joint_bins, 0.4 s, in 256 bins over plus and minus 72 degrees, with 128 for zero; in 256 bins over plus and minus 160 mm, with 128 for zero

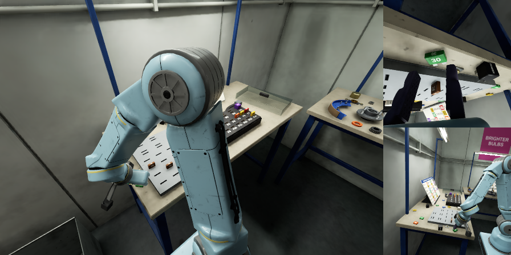R joints 12 15 41 134 -65 47 104, 415 81 40, 27 -27 -93, 72 70 0, 38. Torso joints 425. Base. Head -38 38. Camera 7 131 562, 61 -49 -62, -62 -78 0

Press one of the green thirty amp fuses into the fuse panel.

124 134 123 130 118 124 140 134 128 128 128 128 128 128
